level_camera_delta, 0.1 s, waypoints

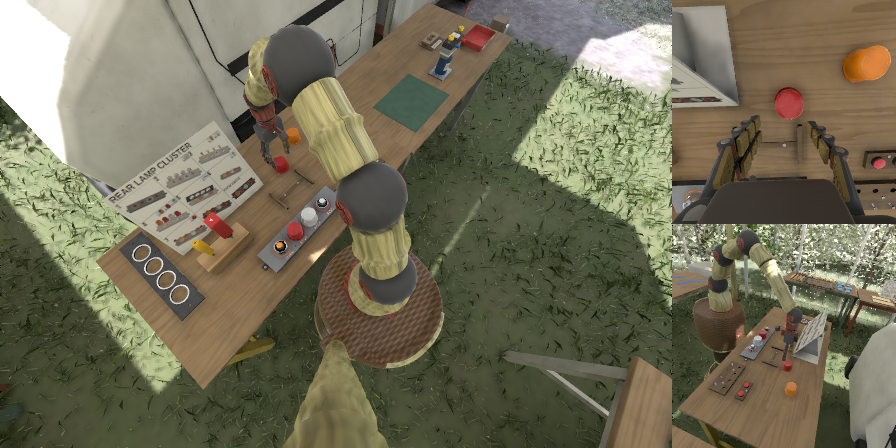R -230 788 631, 1 100 -1, 64 0 77, 74. Base. Camera 897, 0 92 39, 100 0 0

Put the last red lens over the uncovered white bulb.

R489515520501499501500 B501500500
